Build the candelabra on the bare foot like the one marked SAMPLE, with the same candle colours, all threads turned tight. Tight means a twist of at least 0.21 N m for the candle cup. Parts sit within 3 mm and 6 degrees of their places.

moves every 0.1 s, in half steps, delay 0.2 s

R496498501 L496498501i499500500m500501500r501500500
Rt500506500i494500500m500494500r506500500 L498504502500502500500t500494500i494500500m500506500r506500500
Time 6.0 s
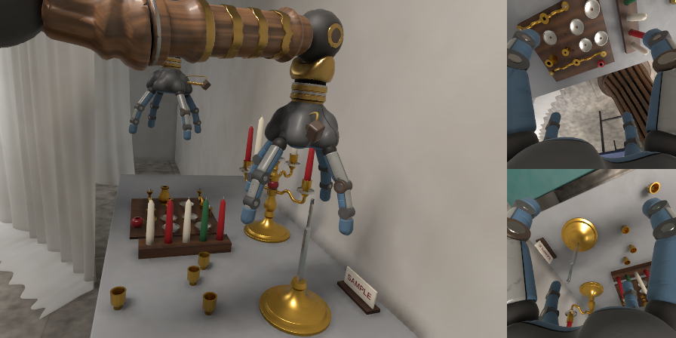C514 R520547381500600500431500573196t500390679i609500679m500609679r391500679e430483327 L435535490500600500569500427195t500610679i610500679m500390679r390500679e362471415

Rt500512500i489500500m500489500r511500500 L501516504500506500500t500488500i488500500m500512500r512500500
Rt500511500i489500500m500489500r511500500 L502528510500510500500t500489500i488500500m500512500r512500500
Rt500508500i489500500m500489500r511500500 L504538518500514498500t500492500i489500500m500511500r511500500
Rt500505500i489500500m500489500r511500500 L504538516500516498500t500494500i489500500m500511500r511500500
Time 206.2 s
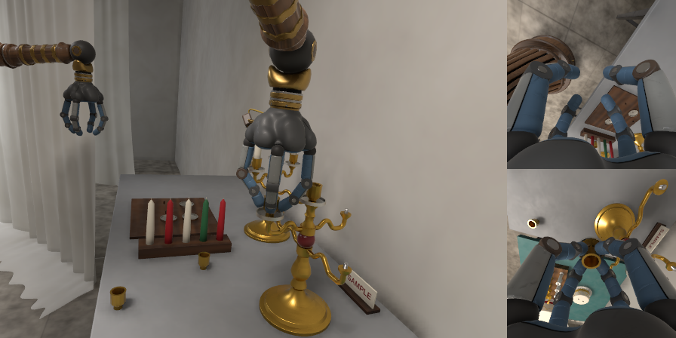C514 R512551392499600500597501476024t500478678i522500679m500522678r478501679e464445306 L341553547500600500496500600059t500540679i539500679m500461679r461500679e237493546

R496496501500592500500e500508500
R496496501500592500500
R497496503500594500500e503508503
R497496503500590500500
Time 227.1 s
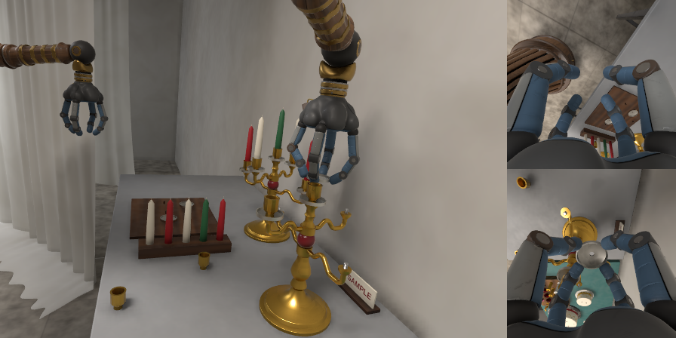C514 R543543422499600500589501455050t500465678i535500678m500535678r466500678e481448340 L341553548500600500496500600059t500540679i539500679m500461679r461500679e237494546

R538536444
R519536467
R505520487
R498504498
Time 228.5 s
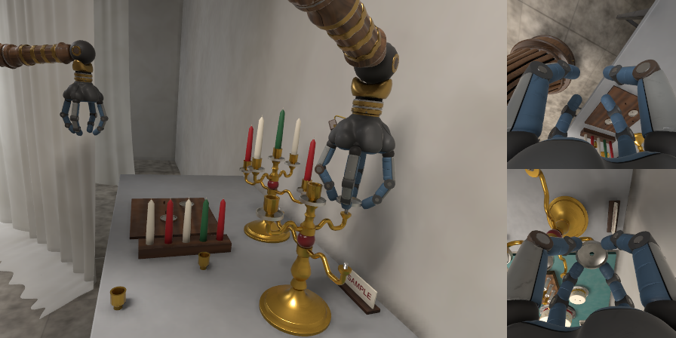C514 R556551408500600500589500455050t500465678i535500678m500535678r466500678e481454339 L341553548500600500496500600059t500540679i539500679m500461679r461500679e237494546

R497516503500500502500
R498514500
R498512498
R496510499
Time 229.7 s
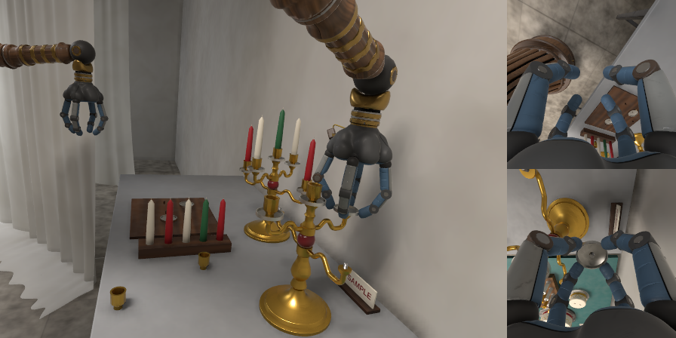C514 R555556409499600500589501455050t500465678i536500678m500535678r466500678e481457341 L341553548500600500496500600059t500540679i539500679m500461679r461500679e237494546

R498478500t500498500i501500500m500502500r498500500
R495462503500498500500t500498500i502500500m500502500r498500500
R487460515500488500500t500495500i506500500m500505500r493500500
R479468532500478500500t500495500i505500500m500505500
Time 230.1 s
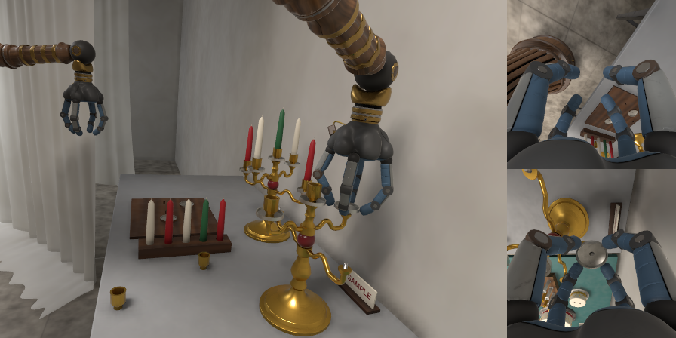C514 R555553409499600500589501455055t500463678i538500678m500537678r464500679e481456341 L341553548500600500496500600059t500540679i539500679m500461679r461500679e237494546

R463482554500472500500t500496500m500504500e505488521
R450494567500468500500t500498500i502500500m500503500e506488527
R438504568500464500500r499500500e505500523
R429512559500464500500t500499500r499500500e504506518
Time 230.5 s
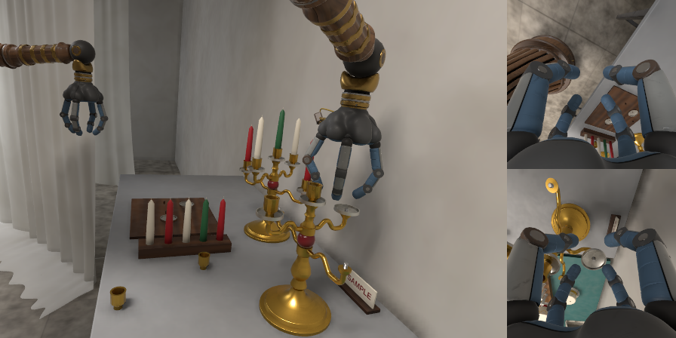C514 R549548418499600500596501472065t500458678i543500678m500542678r457500679e482453342 L341553547500600500496500600059t500540679i539500679m500461679r461500679e237494546

R422524546500466500500e503510512
R418530535500466500500e498514500
R415540524500466500500e497522495
R414544520502466502500e497524495
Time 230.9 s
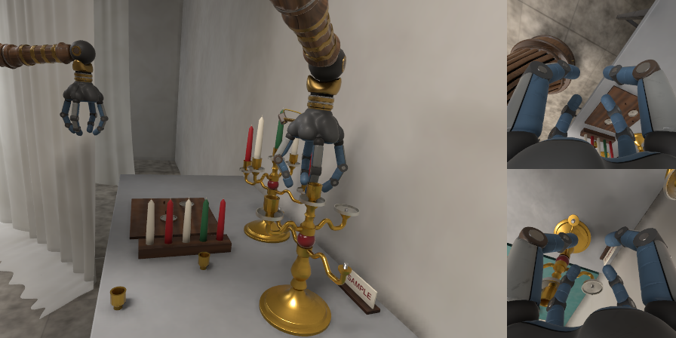C514 R534552430500600499600500499068t500457678i544500678m500544678r457500679e482452344 L341553548500600500496500600059t500540679i539500679m500461679r461500679e237494546

R411548516500466502500e497524497
R410548512500466500500e498522498
R413556506500466500500e498524500
R418558498500466502500
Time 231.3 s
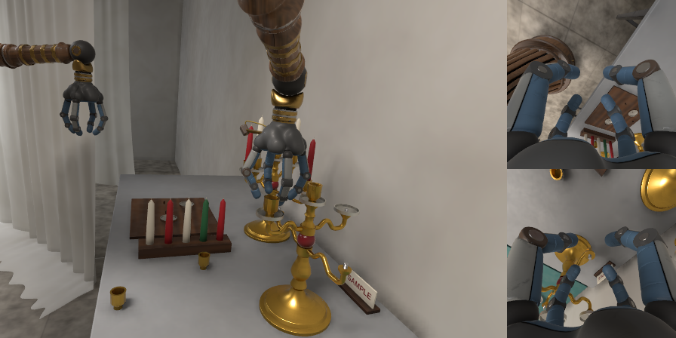C514 R515562435500600499597500525068t500456678i544500678m500544678r456500679e481456342 L341553548500600500496500600059t500540679i539500679m500461679r461500679e237493546

R418562492500468502500
R422564489500470500500
R424568489500470500500e495536503
R428570490500470500500e495534507
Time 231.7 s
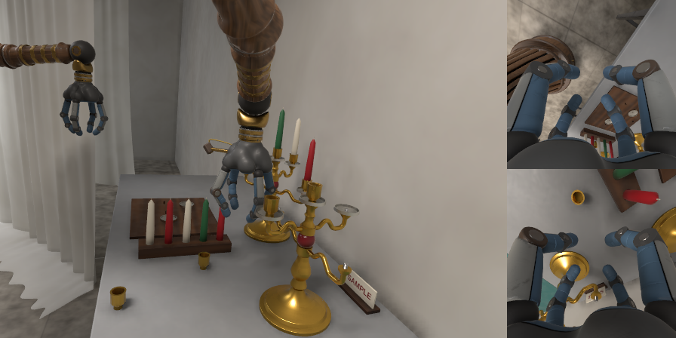C514 R496576435500600499587500549068t500456678i544500678m500544678r456500679e480462341 L341553548500600500496500600059t500540679i539500679m500461679r461500679e237494546

R431572493502468500500e496536509
R437570496502470502500e495540515
R456558498500480502500
R477544499500488500500
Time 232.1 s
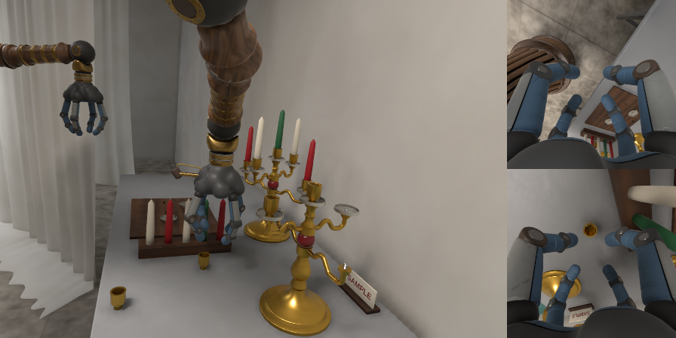C514 R481592433501600500573500569068t500456678i544500678m500544678r456500679e479470341 L341553548500600500496500600059t500540679i539500679m500461679r461500679e237494546

R489524498500494500500
hold
hold
hold
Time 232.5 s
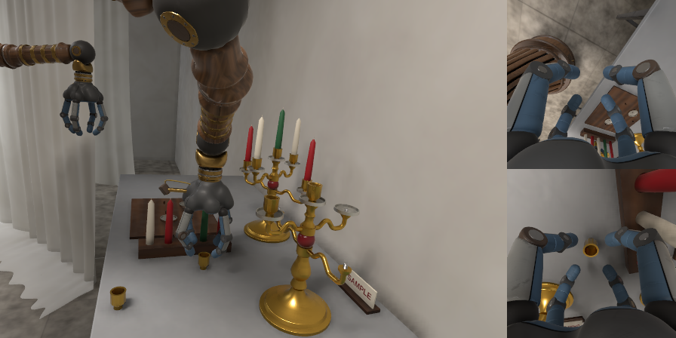C514 R476601433500600500566500575068t500456678i544500678m500544678r456500679e478477344 L341553548500600500496500600059t500540679i539500679m500461679r461500679e237494546

hold
R502498500
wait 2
R500498498
hold
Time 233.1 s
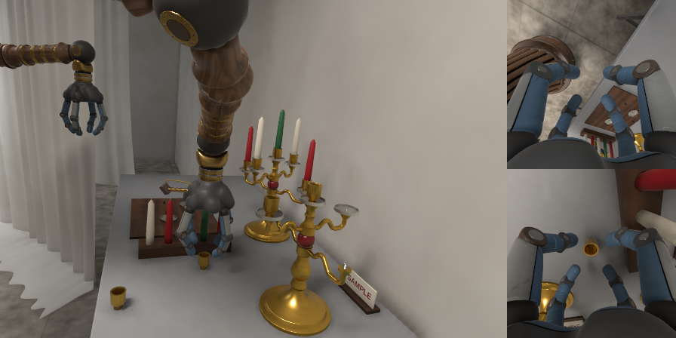C514 R477600433500600500567500575068t500456678i544500678m500544678r456500679e478476344 L341553548500600500496500600059t500540679i539500679m500461679r461500679e237494546

hold
R498518498t500504500i495500500m500496500r505500500
R497536497t500510500i490500500m500490500r511500500
R497540497t500511500i489500500m500489500r511500500
R500532498t500501500i497500499m500498500r503500499e497520515
R500518498t500505498i491500497m500492497r509500497e501508512
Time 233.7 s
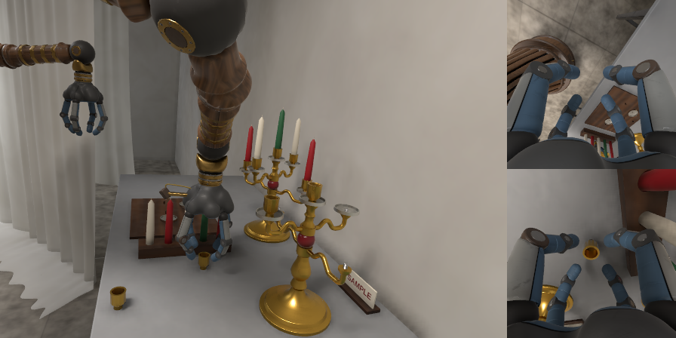C514 R476604433500600500567500575060t500461678i540500679m500540678r461500679e477479344 L341553548500600500496500600059t500540679i539500679m500461679r461500679e237494546

Rt500502500i498500500m500497500r502500500
R498498498t500504499i495500499m500495499r505500499
Rt500506498i491500497m500491497r509500496
Rt500499501i502500501m500501501r499500501
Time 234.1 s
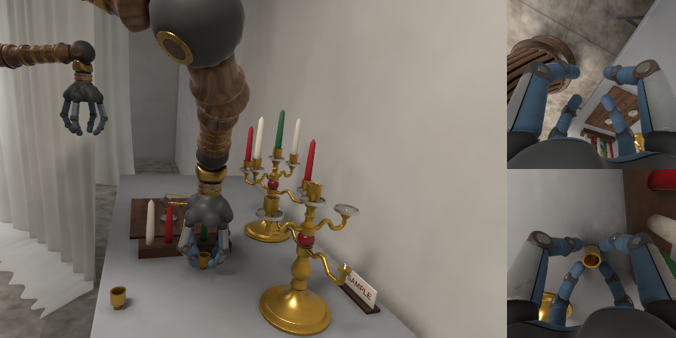C514 R477609433500600500567500575044t500468677i531500677m500531677r470500677e477482346 L341553548500600500496500600059t500540679i539500679m500461679r461500679e237494546

Rt500502500i498500499m500497499r503500499
Rt500500502i501500503m500501503r498500503
Rt500502501m500499502r501500502
R500498498500498500500t500503501i499500502m500499502r501500502
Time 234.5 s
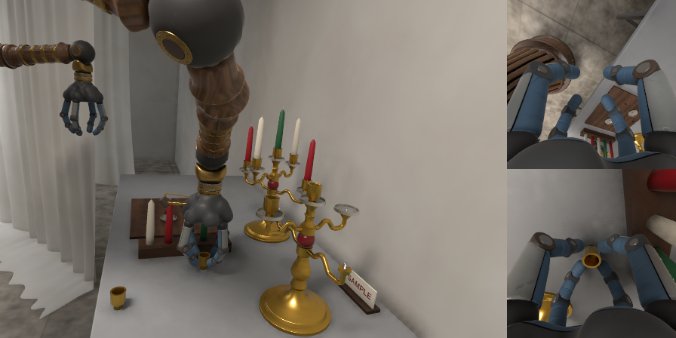C514 R476609433500600500567500575039t500470678i529500677m500528677r472500677e477482345 L341553548500600500496500600059t500540679i539500679m500461679r461500679e237494546

Rt500504500i496500500m500496500r504500500
Rt500505500i495500500m500495500r505500500
Rt500505500i495500500m500495500r505500500
Rt500504500i495500500m500495500r505500500
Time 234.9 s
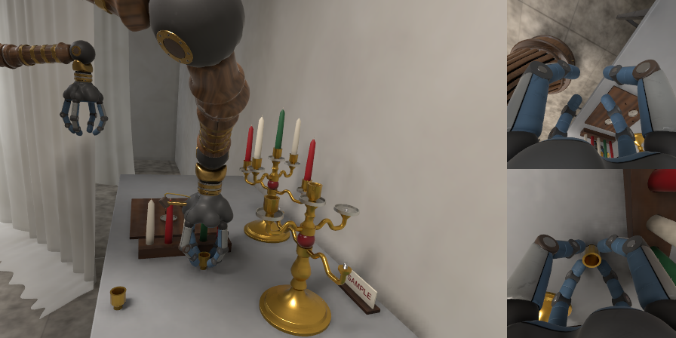C514 R477609433500600500566500575034t500474679i527500679m500527679r474500679e477481345 L341553548500600500496500600059t500540679i539500679m500461679r461500679e237494546

Rt500501500i498500499m500498499r502500499
Rt500504498i493500496m500492496r507500496
Rt500508496i487500493m500487493r513500493
R498500500t500510495i485501492m500485492r516500492
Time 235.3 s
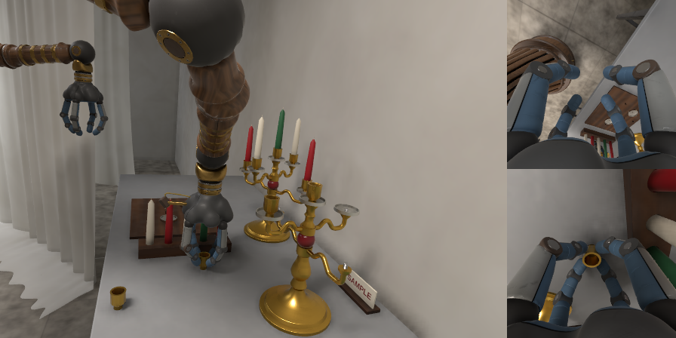C514 R477609433500600500566500575028t500477679i524500680m500524680r477500680e477481345 L341553548500600500496500600059t500540679i539500679m500461679r461500679e237494546

Rr515501492
R500488498t500509495
R502470498i486500493
R511450493500490500500
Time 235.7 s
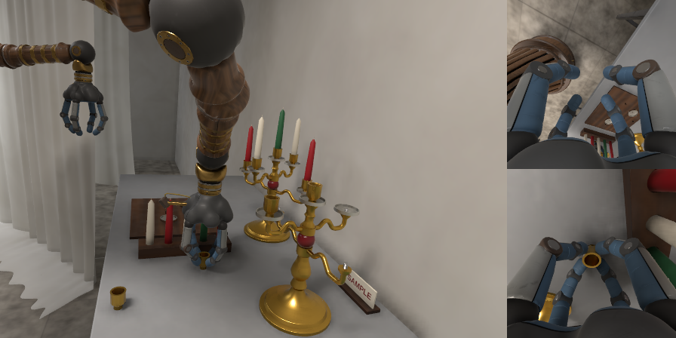C514 R476609433500600500566500575025t500478679i523500679m500523679r478499679e477482346 L341553548500600500496500600059t500540679i539500679m500461679r461500679e237494546

R526432486500476500500
R541424480500468500500e513428487
R549422481500466500500e512426489
R555424481500466500500e508432490
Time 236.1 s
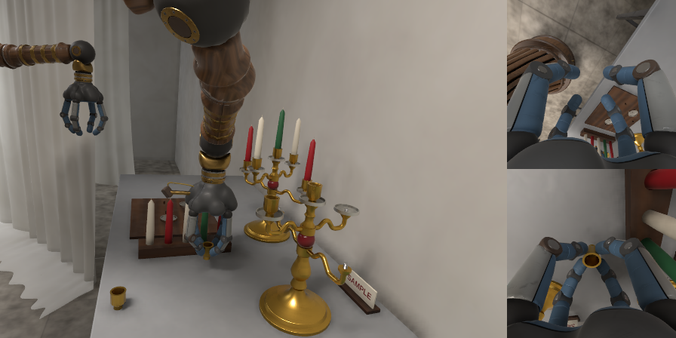C514 R480599432500600500559500581025t500478678i523500679m500523679r478500679e479474343 L341553548500600500496500600059t500540679i539500679m500461679r461500679e237494546

R558428485500466500500e506434492
R561428488500466500500
R563428490498466500500
R566428493500464500500
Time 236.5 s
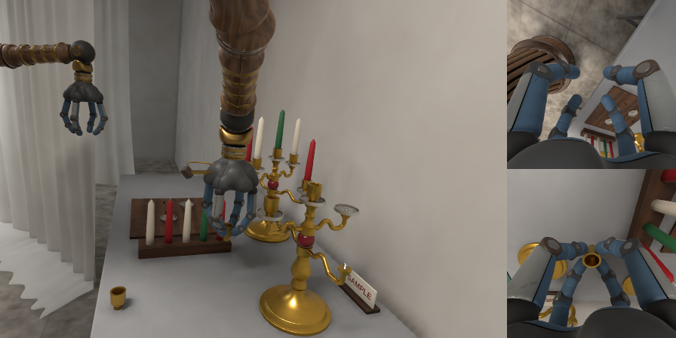C514 R492582428501600500536499593025t500478678i523500679m500523679r478500679e480457339 L341553548500600500496500600059t500540679i539500679m500461679r461500679e237494546

R567428495500464500500
R569426495500466500500e501460506
R571426496500466500500e503462512
R572430494500466500500
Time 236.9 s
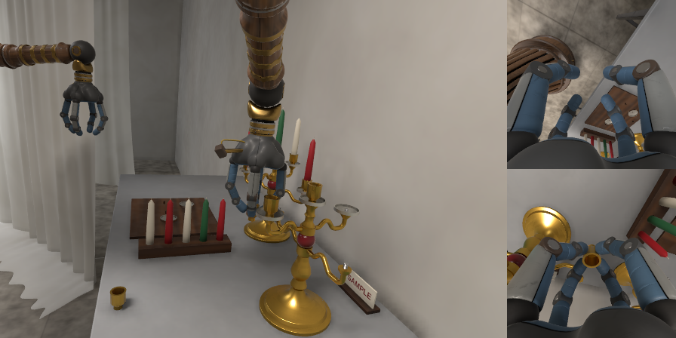C514 R506567426500600500509500600025t500478678i523500679m500523679r478499679e480447337 L341553548500600500496500600059t500540679i539500679m500461679r461500679e237494546

R576436491500466498500
R580444484500466498500
R584454475500466500500e503492514
R587464466500466500500
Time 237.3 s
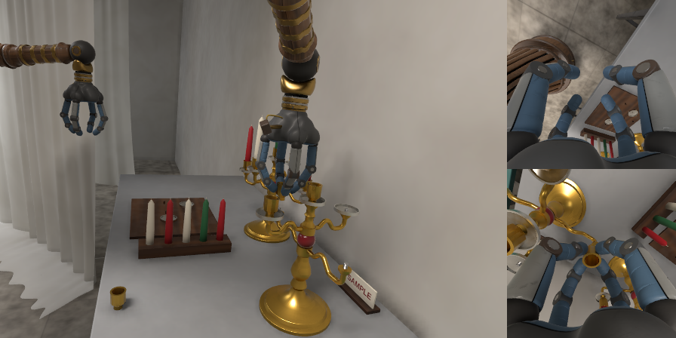C514 R523551425500600500483500598025t500478678i523500679m500523679r478499679e480440338 L341553548500600500496500600059t500540679i539500679m500461679r461500679e237494546

R587472460500466498500
R582484455500466498500e506516515
R573498451500466498500i486499492m501485492r514502492e506520515
R554508459500472498500e502524510
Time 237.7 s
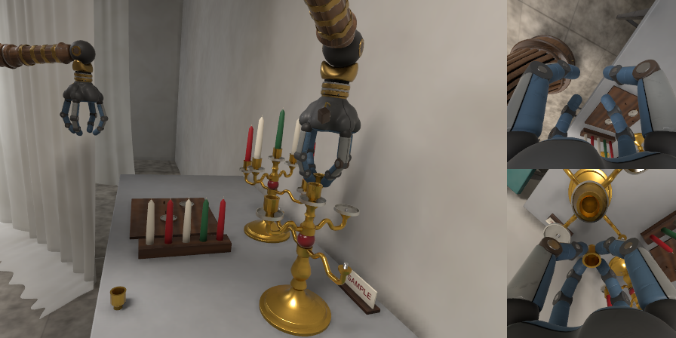C514 R543543418499600500457499590025t500478678i523500679m500523679r478500678e481440339 L341553548500600500496500600059t500540679i539500679m500461679r461500679e237494546

R529518473500482498500e505524511
R509518488499468496500e504520507
R501508496499436496500e501514504
R498498498500414498500e501510504
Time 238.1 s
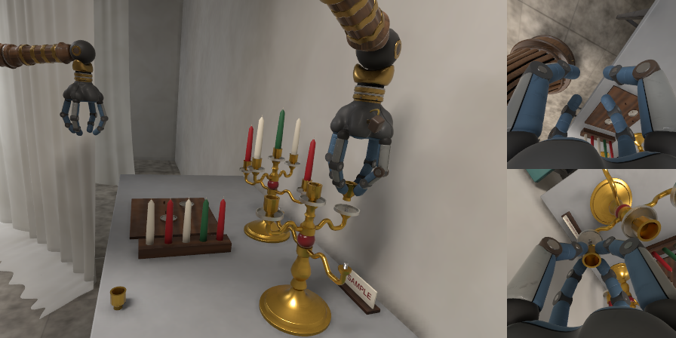C514 R556545409499600500440499580025t500478678i523499678m500523679r478500678e481445341 L341553547500600500496500600059t500540679i539500679m500461679r461500679e237494546

R496496499500408498500
R496498499500408498500e503508505
R496498499500408500500
R498496500500430500500
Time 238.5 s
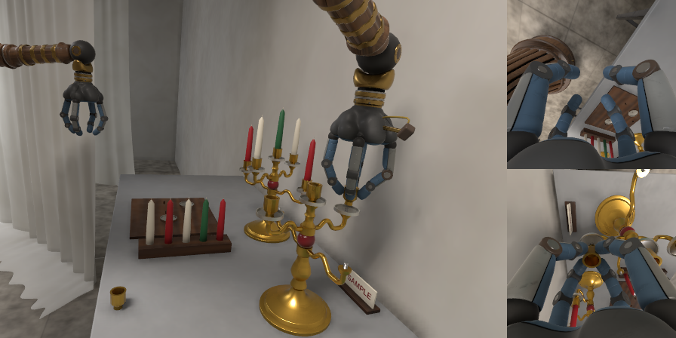C514 R556546409500600500405500532025t500478678i523499678m501523679r478500678e481447340 L341553548500600500496500600059t500540679i539500679m500461679r461500679e237494546

R498498500500468500500
hold
hold
hold
